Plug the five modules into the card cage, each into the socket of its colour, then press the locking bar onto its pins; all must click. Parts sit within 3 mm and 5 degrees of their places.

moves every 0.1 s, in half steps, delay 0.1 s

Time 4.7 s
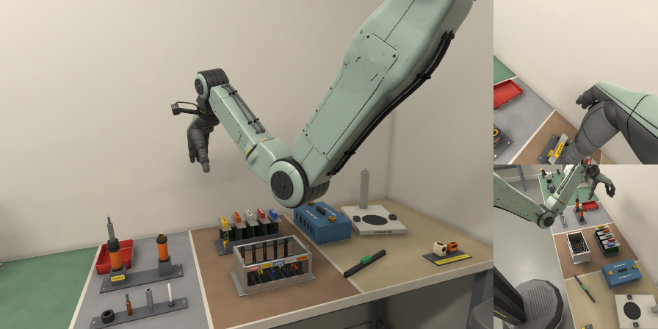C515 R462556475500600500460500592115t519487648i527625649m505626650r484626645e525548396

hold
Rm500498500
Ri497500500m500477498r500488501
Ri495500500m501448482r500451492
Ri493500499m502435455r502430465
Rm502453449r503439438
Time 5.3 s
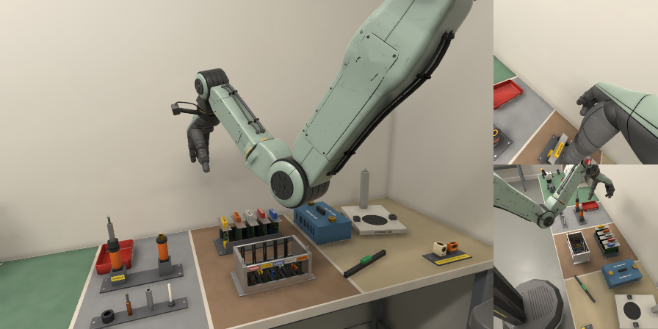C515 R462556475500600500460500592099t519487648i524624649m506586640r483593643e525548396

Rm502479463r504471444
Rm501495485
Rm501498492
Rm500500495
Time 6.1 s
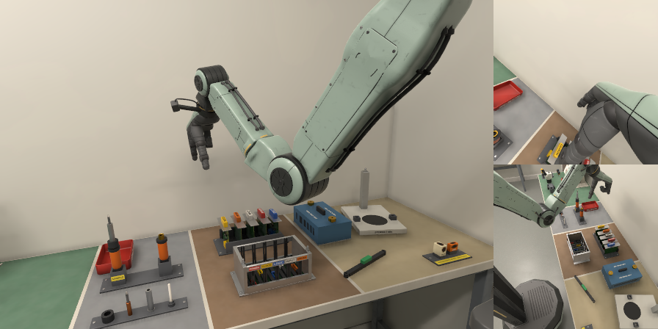C515 R462553475500600500460500592081t520487647i520621650m508553590r487548580e525546396

R500452498e498456502
R500454500e498458502
R500464500e502462500
R502478500e504468494
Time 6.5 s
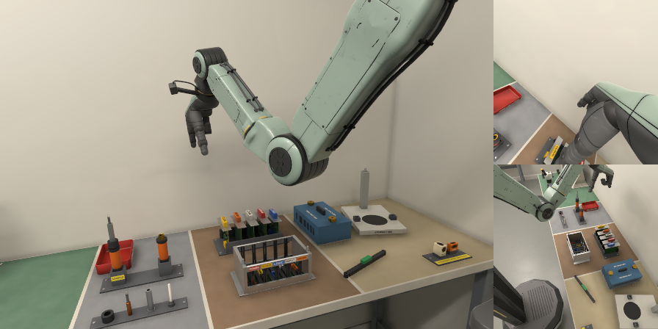C515 R462543475500600500460500592081t520487647i520621650m508553590r487548580e524536396

hold
R500500500
hold
hold
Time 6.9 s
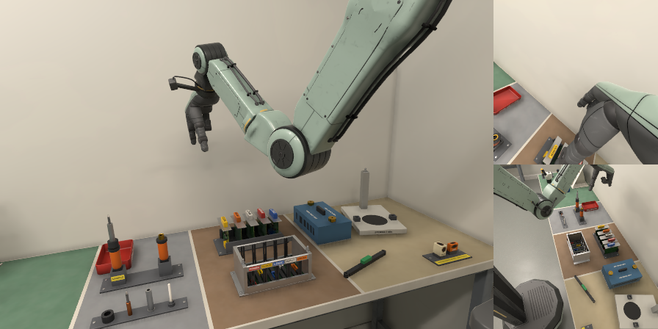C515 R462541475500600500460500592081t520487647i520621650m508553590r487548580e525532396

hold
R506508502t500503501i500498500
R512520508t500506501i500495500
R522540514502500496500t500509501i500492500
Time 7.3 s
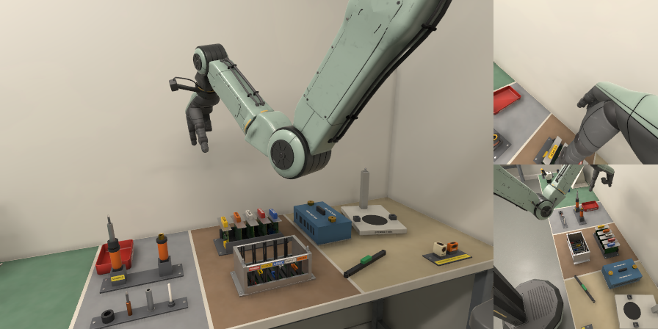C515 R463542475500600500460500592078t520488648i520617651m508553590r487548580e525533396

R532558520504502492500t500510501i500495499
R536570526506504488500t500510500
R538578528510506482500t500511500i500496499
R540580526512508476500t500510499i500493499
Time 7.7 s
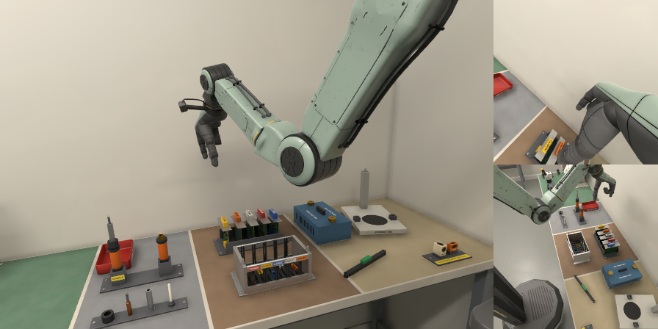C515 R470556480508600503462500593061t520501649i520610650m508553590r487548580e530536393

R538580526512508474500t499510500i499490500
R538580526512506474500t499510500i499490500
R538582526512506476500t500506500i500494500m500500499
R534586524510506478500t501520498i502480498m500500497r500500497
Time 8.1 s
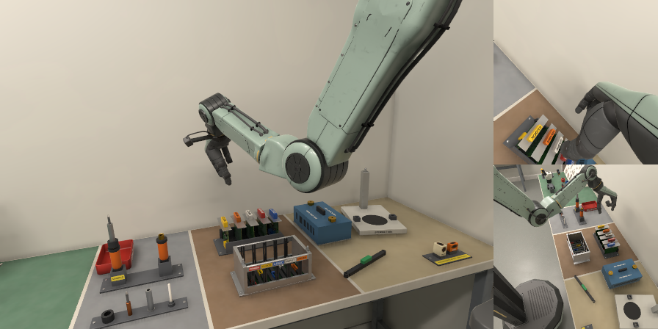C515 R481576488529595511468499595041t519515649i519597650m508553590r487548580e532538389

R528586520510504480500t500499500i500499500m500499500r499500500
R520582514508504486500t500499500i500502500m500500501r500500501
R512576508504502494500
R506554504502500498500t500498500
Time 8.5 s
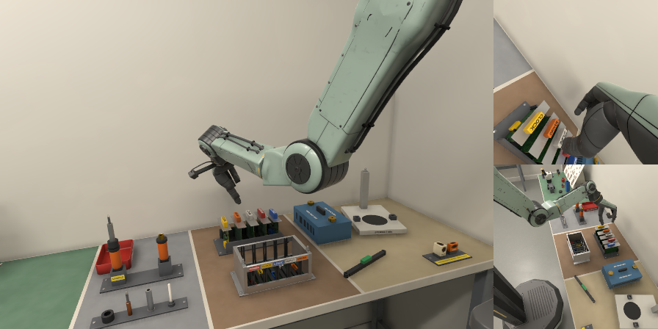C515 R486593491539591514470498596037t519517649i520594650m508552589r487548580e532538389

R502530500
R500512500
R500504500
hold
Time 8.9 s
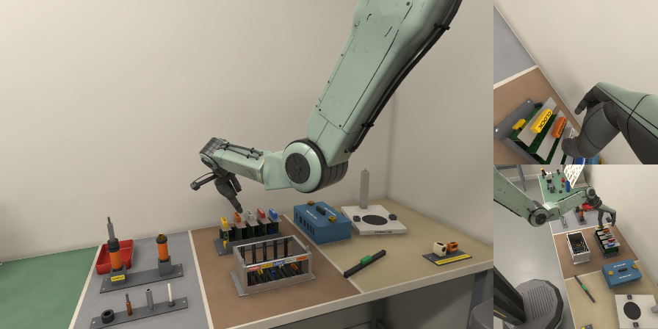C515 R486599491540591515470498595038t519517649i520595650m508552590r487548580e532538390

hold
hold
R500512500
R500524498
R500534498
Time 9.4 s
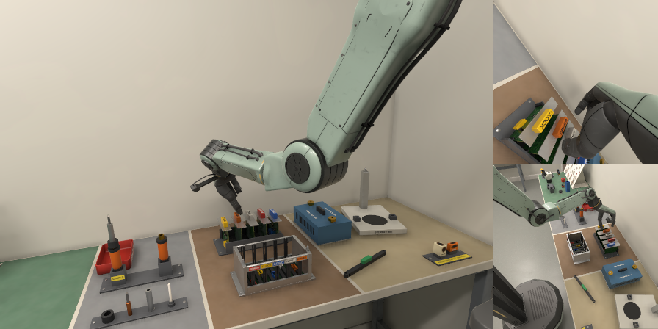C515 R486602491540591515470498595038t519517649i520595650m508552590r487548580e531538390

R500538498t500502500i499498500
R500532500t500506500i499495500
R500520500t500509500i500492500
R500510500t500504500i500495500
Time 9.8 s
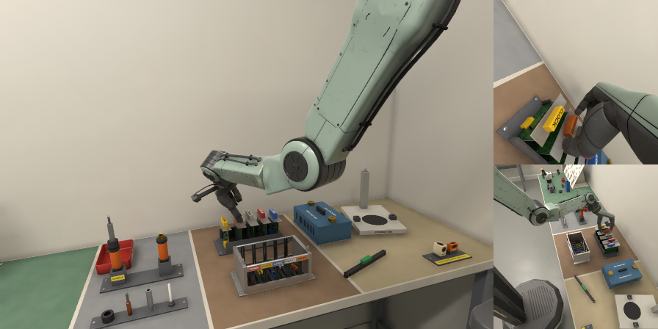C515 R486608491540591515470498595033t519520649i519592650m508552590r487548580e531537391

Rt500503500i500495500
Rt501503500i500501500
Rt501504500
Rt501500500i500499500
Rt501507499i501491499m500500499r500500498
R500500500t502514497i502483497m500499496r500500496
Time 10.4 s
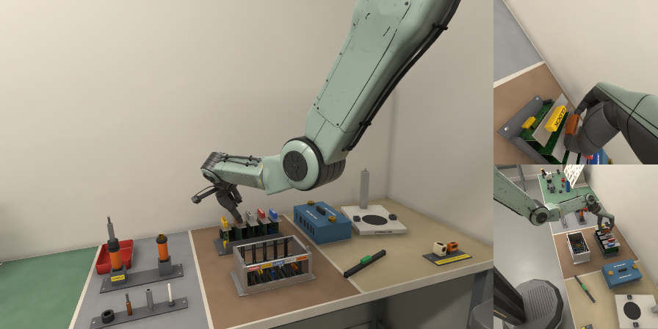C515 R486609491540591515470498595028t519524649i519590650m508552590r487548580e531537391

R500488500t502520496i503479496
R500474500m500500496r500500496
R500456500t502520496i503480496m500500496r500500497
R502440498m500500496r500500497
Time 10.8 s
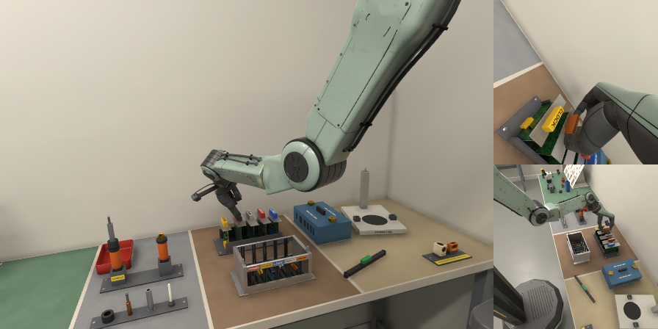C515 R486606491540591515470498595025t519525648i520587650m508552586r487548576e531538390

R504422496m500500496r500500497
R510412492
R522416478m500500496r500501497
R538432458
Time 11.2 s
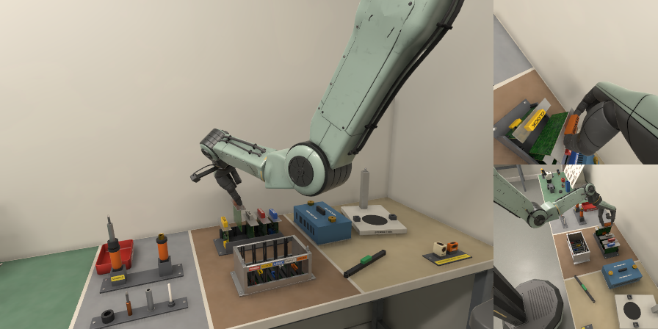C515 R488587490539591515470497595025t519525649i520586650m508552580r487548572e534540386

R557456443m500501497r500501497
R567478431502500498500
R571492425m500501498r499501498
R571500425502502500500
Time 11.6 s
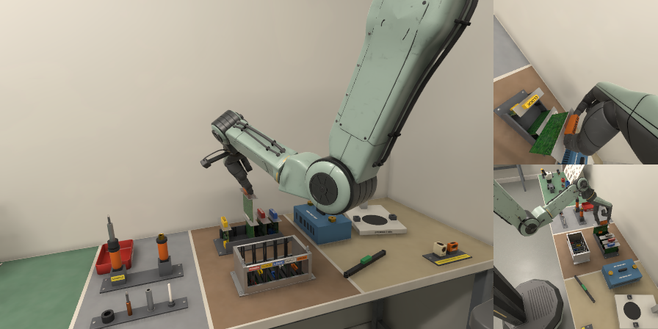C515 R498579478539591516470496595025t519525649i520586650m508553577r487550569e543546377

R571502425502502500500
R571502425m500501500r500502499
R571502427502500498500
R571506429
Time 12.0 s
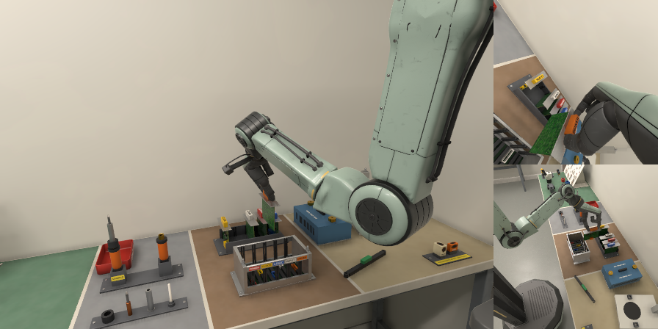C515 R514579462538591518470494595025t519525649i520586650m508553576r486551568e557550359

R559516439
R544526452
R524528474
R508526492
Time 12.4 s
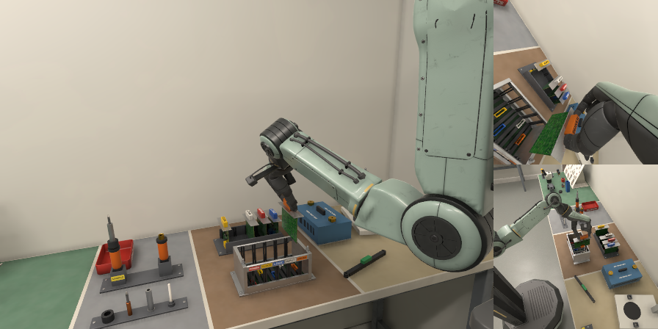C515 R527582448539590519470493595026t519525649i520586650m508554576r486552567e570550344

R502518500
hold
R500502498
hold
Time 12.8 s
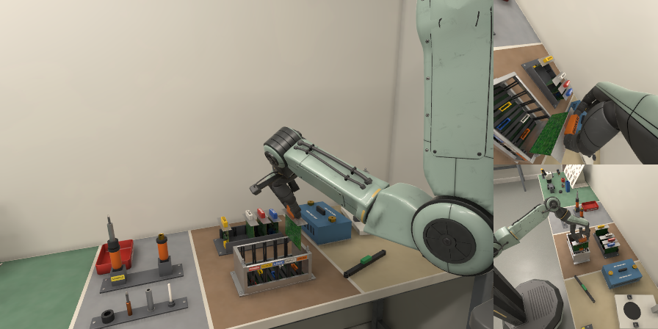C515 R528586447539590519470493595026t519525649i520586650m508554576r486552567e571550342

hold
hold
hold
R500502500500502502500
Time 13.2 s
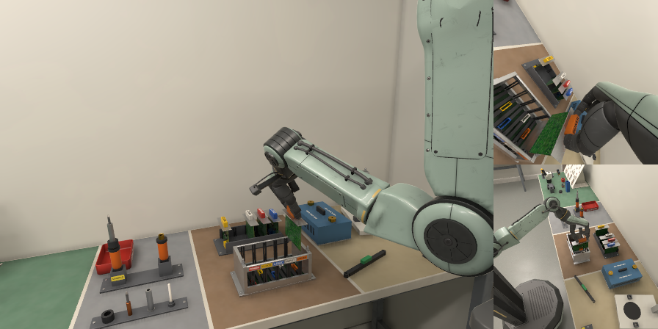C515 R528586447539590518470494595026t519525649i520586650m508554576r486552567e571550342

R498504498
R498506498
R498506498502500500500
R500508498
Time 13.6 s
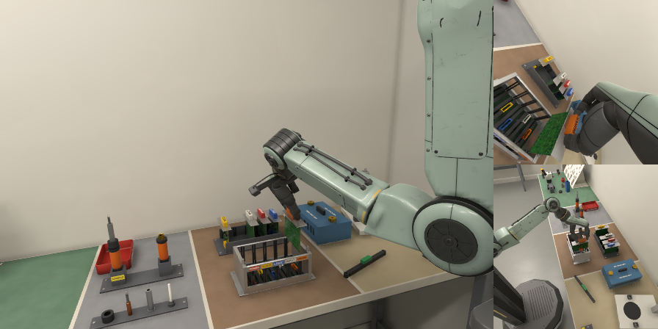C515 R528587446538591518471493595026t519525649i520586650m508554576r486552567e571550342

R500510498
R500508498
R502504496
R500506500498502500500
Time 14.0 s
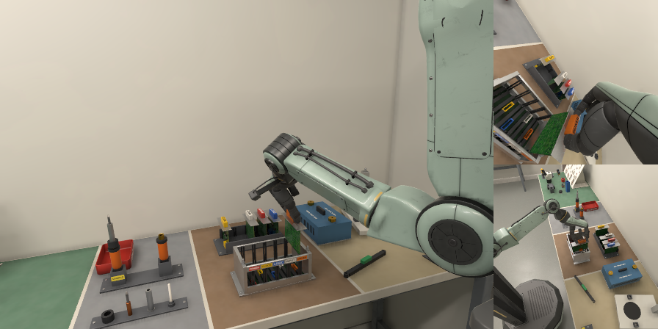C515 R528589446538590519471492595026t519525649i520586650m508554576r486552567e572550341

R498508504496502498500
R498508508494500498500
R498506508492500498500
R498502506
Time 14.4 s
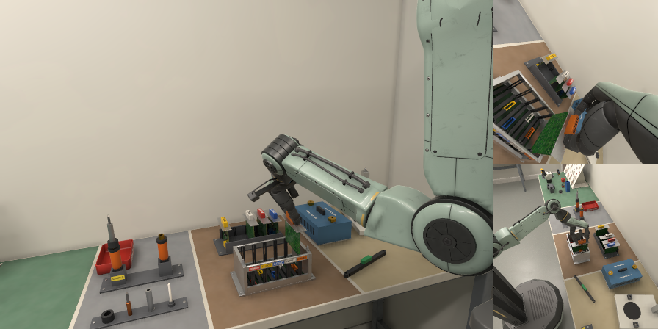C515 R528590447539590516472495596026t520525649i520587650m508554576r486552567e571550343

hold
hold
hold
R500510500t502522495i502479495
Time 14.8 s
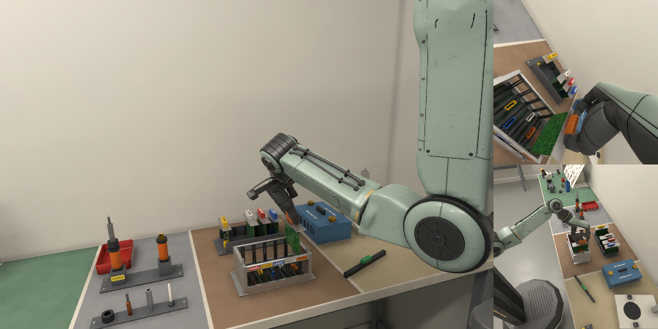C515 R528591447540591514472498596026t520525649i520587650m508554576r486552567e569550344

R500524500
R500538500
R500548500
R500550500
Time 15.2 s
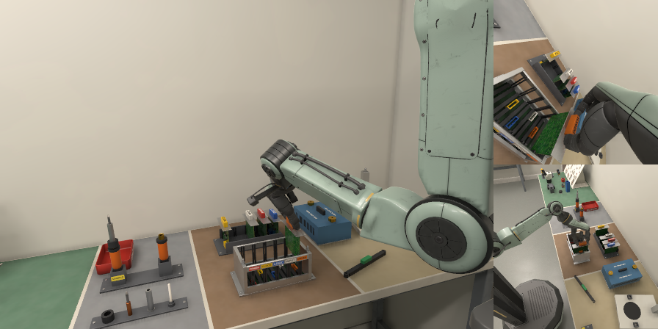C515 R528597447540591514472498596026t519525649i519586650m508554576r486552567e570550344

R500546502
R500538502
R502534502t504521495i503480495
R502532500
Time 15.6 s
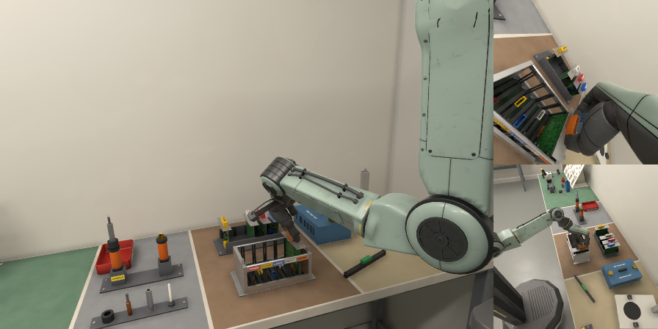C515 R527605447540590514472498596026t518525648i519586650m508554576r486552567e570550344

R502530500
R502532500t505524495i503478495
R502536502t504528493i504474493
R504530500t505530493i504472492
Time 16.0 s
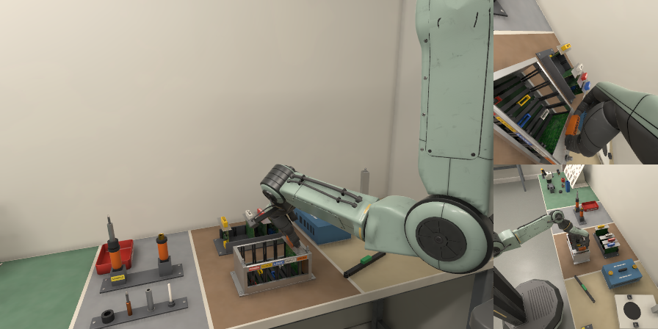C515 R527608448540591514472497596026t517525648i520586649m508554576r486552567e569550344

R504530500
Rt506529493
hold
R504528500t504522495i503480495
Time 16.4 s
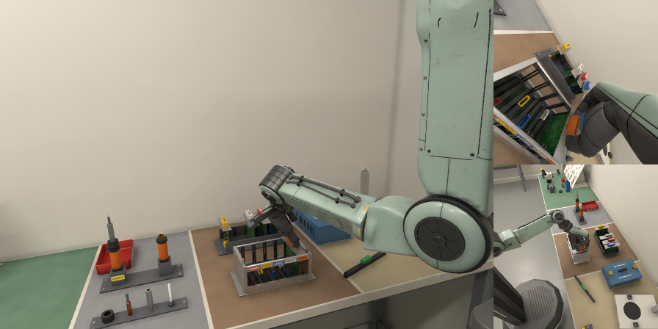C515 R527609448540590514473497596026t516525648i520585649m508554576r486552567e569550345

R504516500t501507499i501493499
R504506500t500499500i500501500
R504502502
Rt500499500i500501500
Ri500501500
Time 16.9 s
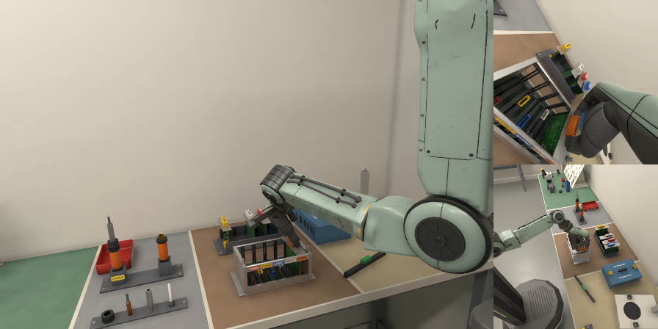C515 R527609448540591514472498596029t516522648i519587649m508554576r486552567e569550344

Rt500498500i500503500
Rt501495500i500506500m500499504r500498503
R502502500t502494501m500500507r500497507
Rt503494501m500500507r500497509
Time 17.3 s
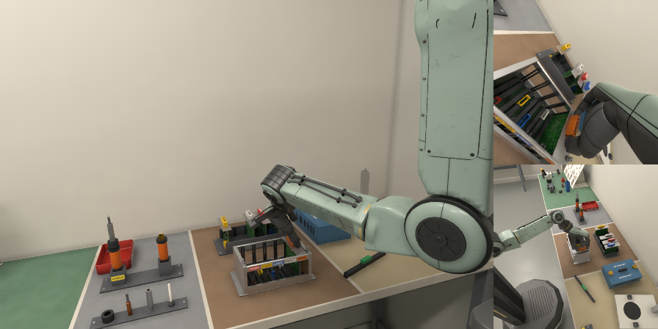C515 R527609448540591514472498596031t516522648i519590650m508554577r486552568e569550344

R502492498t504495501m500500507r500498508
R502480498t505495501m500499506r500499505
R498462504t502498500i500502500m500499505r500500503
R492446510t500501500
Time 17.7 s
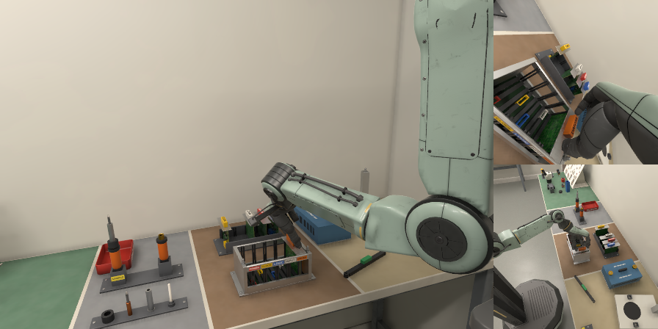C515 R528606448540591514472498596038t520516649i519593649m508553586r486548578e570550344

R480452530t499501500r500500501
R468474550m500500501
R455490570
R445498581
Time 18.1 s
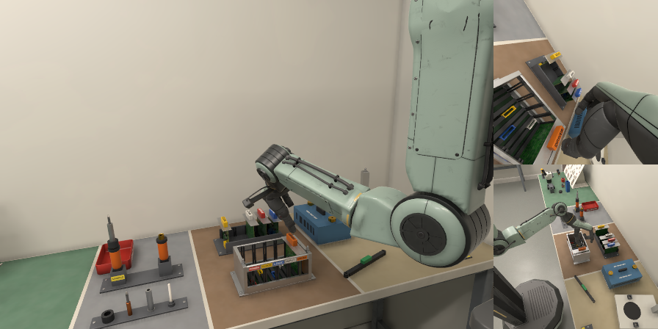C515 R524597454540591514472497596038t520516649i519595649m508553589r486548579e565551350

R443502585500498500500
R443504583500498502500
R443502583
R443502585
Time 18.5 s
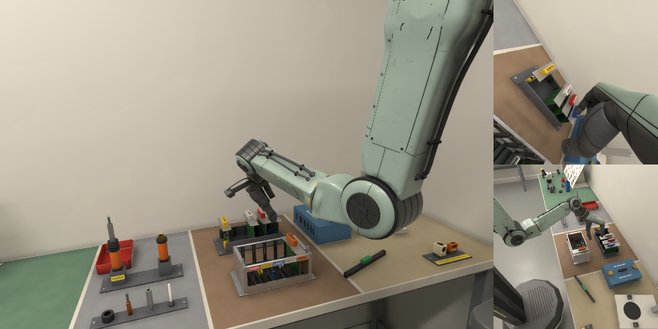C515 R511598472540591514471498596039t520516649i519595649m508553590r486548579e552549368

R447506582
R451512574
R464518552
R482520528
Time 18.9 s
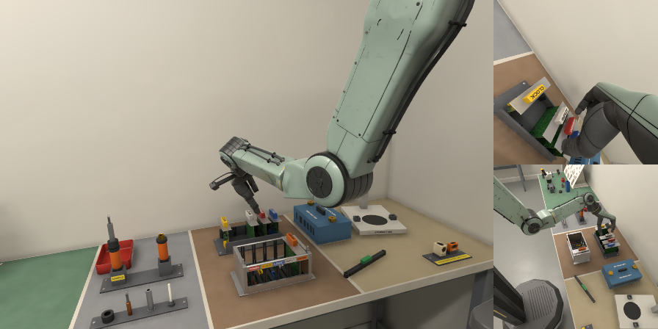C515 R499599490540591513471499596039t520516649i519595649m508553590r486548579e539542385

R494514508
R498506502
hold
hold
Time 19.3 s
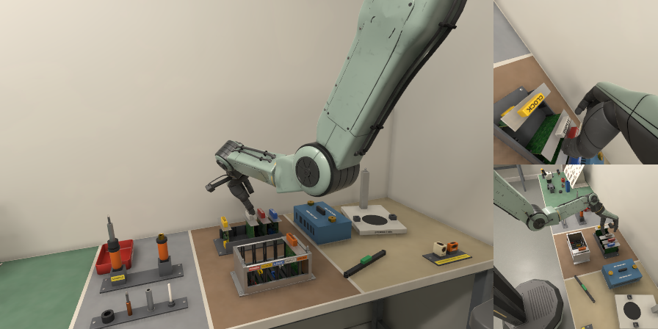C515 R497602494540591514471498596039t520516649i519595649m508553590r486548579e537540389

hold
hold
hold
R502508498500498500500
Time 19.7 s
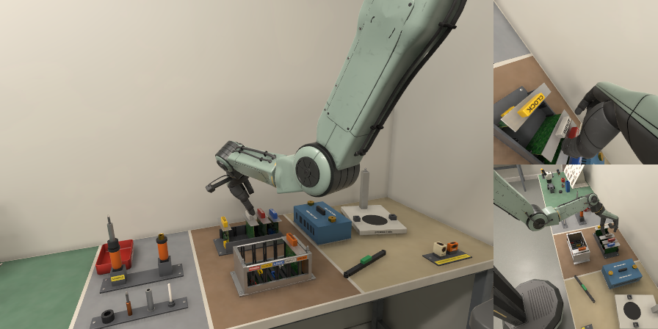C515 R497602494539591514471498596039t520516649i519595649m508553590r486548579e537540389

R502516498
R502522498
R500524500t500502500i500499501
R500522500t500505500i500495501
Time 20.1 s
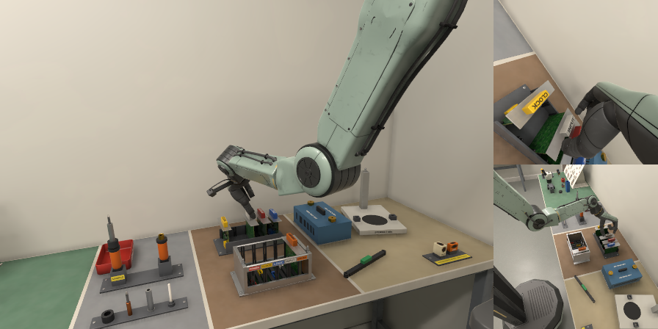C515 R497606494539591514470498595039t520516649i519595650m508553590r486548579e537540389

R500516500t500508500i500492500
Rt500510500i500494500
R500502500t500504500i500494500
Rt501504500i500499500
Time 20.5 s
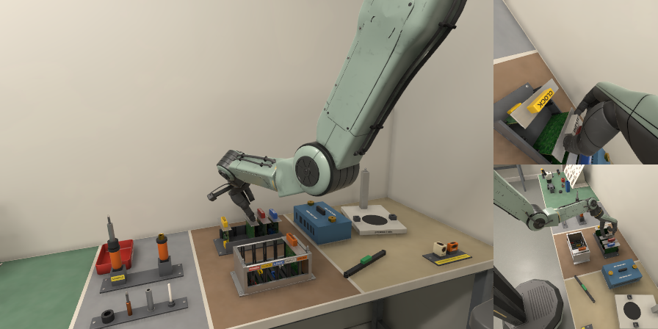C515 R497609494539591514470498595028t519524649i519590650m508552590r486548579e537540389

Rt501502499i500495499
Rt502511498i502488498m500500497r500501498
Rt502518496i503481496m500499496r500500496
R500500500t502520496i503479496
R500488500t502520496i503479495m500500496r500500497
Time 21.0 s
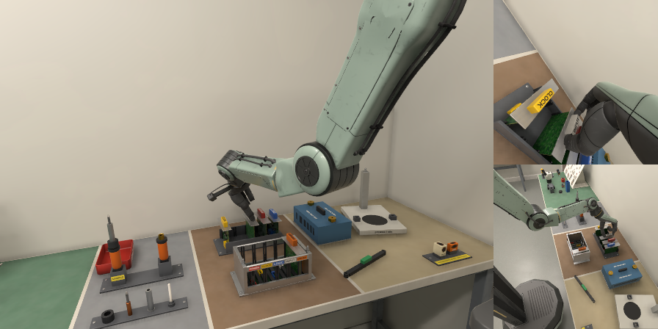C515 R497609494539591514470498595025t519526648i520587650m508552586r486549576e537540389

R500470500m500500496r500500497
R500450500m500500496r500501497
R500434498m500500496r500501497
R502416494m500500496r500501497
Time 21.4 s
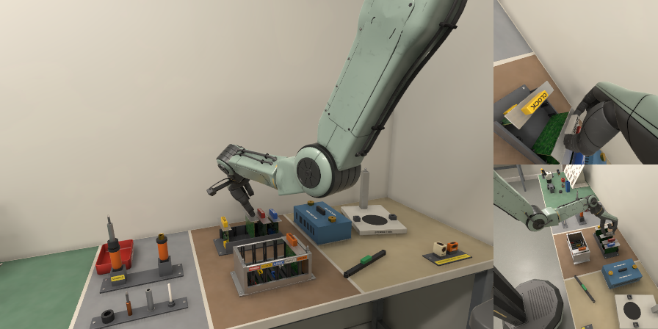C515 R497601494539591515470497595025t519525649i520586650m508552582r486549573e538541388

R508406484500500498500
R518418460t502521495m500501497r500501497
R529438436
R537462418502500500500
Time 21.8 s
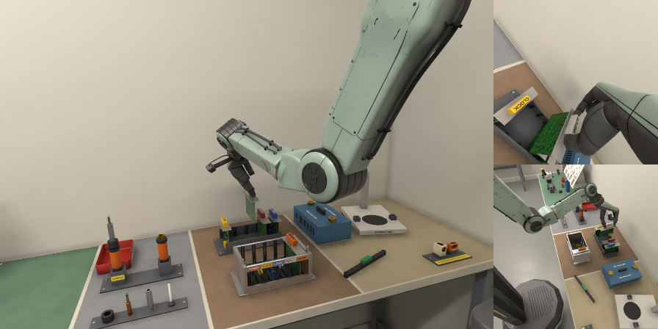C515 R499584490539591515470497595025t519525648i520586650m508552578r486550570e540543384

R543484406m500501498r500501498
R547498400502500500500
R547500400
R547502400500502500500
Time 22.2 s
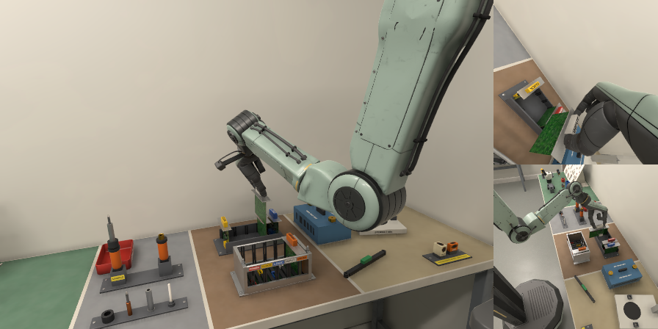C515 R508579470538591518469494595026t519526648i520587650m508554576r486551567e551549367

R543504404502502500500
R539516416
R531526434
R518530462
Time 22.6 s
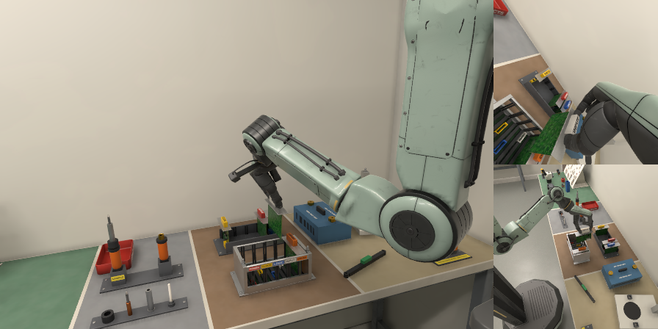C515 R517580449538591519470492595026t519526648i520587650m508554575r486551567e565551350

R506528486
R500518498
R500508500
hold
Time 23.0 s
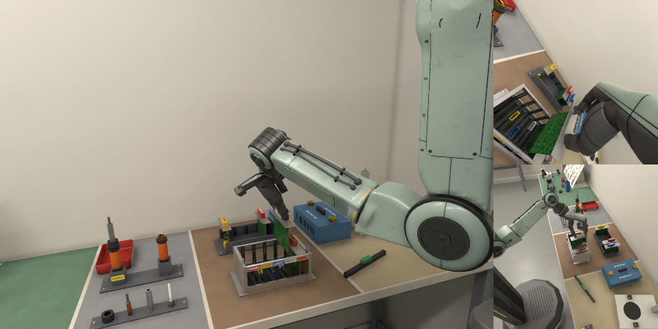C515 R520585444538591519470493595026t519526648i520587650m508554575r486551567e570550345

hold
hold
hold
R500502500
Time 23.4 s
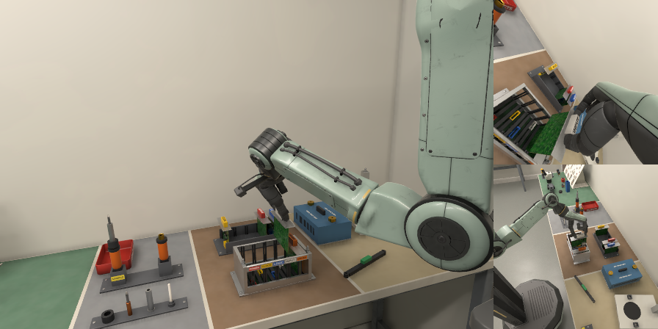C515 R520586444538591518470493595026t519526648i520587650m508554575r486551567e570550345

hold
hold
hold
R500502500
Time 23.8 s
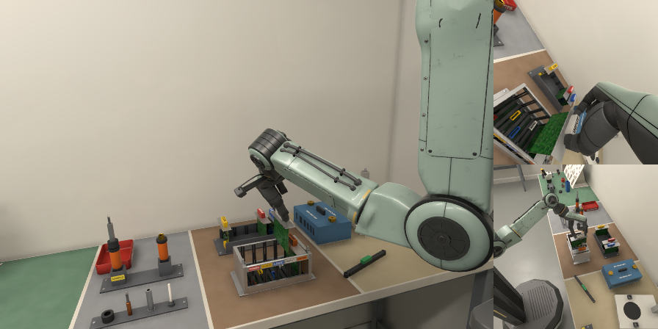C515 R520586444538591518470493595026t519526648i520587650m508554575r486551567e570550345

R500504500500502498500
R500506500
R498506500500502500500
R498508500
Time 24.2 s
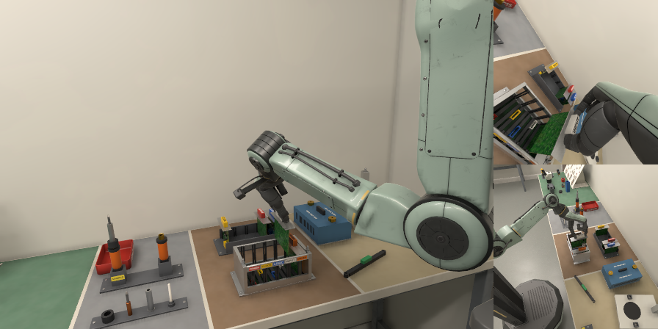C515 R520587444539590518471494596026t519526648i520587650m508554575r486551567e570550346

R500510500
R502508498
R502504496
R500506498498500498500
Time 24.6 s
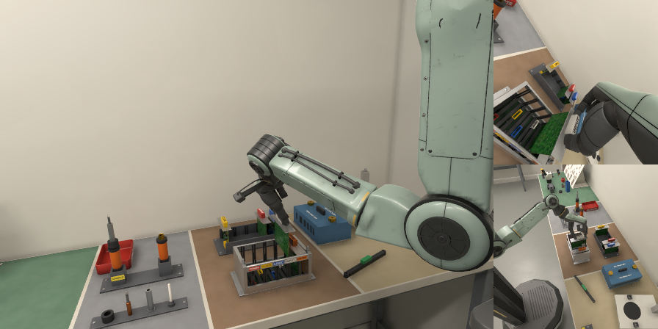C515 R520589444539590518472494596026t519526648i520587650m508554575r486551567e570550345

R498508504496500498500
R496508508494500498500
R496506508492500498500
hold
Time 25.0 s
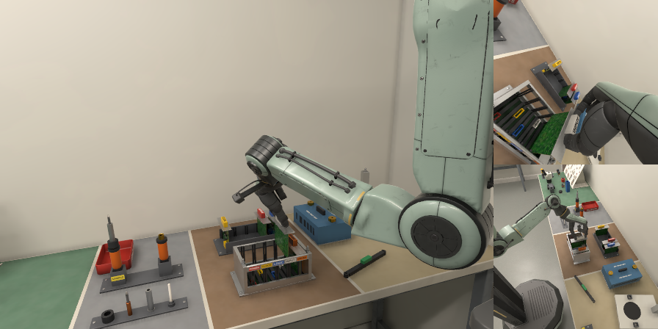C515 R519590445541590515471497596026t520526648i520587650m508554575r486551567e568550347

R502500502
hold
hold
R500510500t502523495i503478495
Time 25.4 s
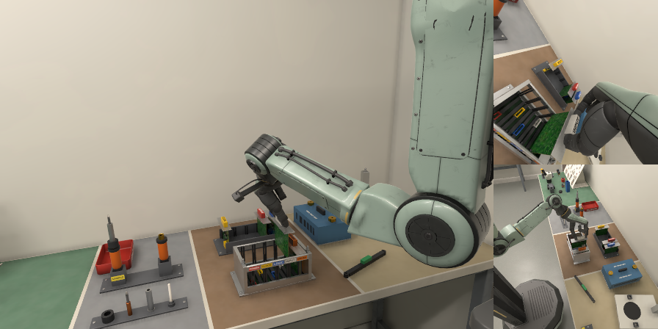C515 R520591445541590513472499596026t520526648i520587650m508554575r486551567e567551348

R500524500t502524494i503477494
R500538500i503476494
R500548500
R502550500
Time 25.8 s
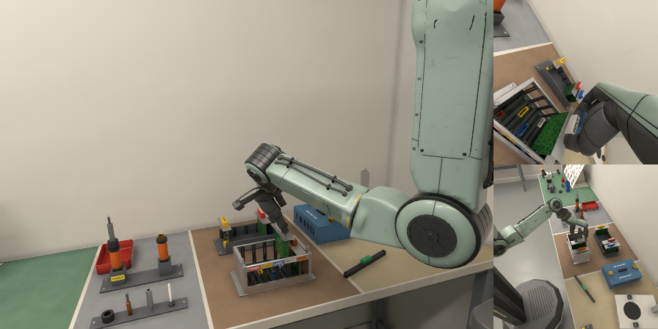C515 R519597445541590513472499596025t520526648i520586650m508554575r486551567e568551347

R502546500
R502540500t503523495i503477495
R502536500
R502532500
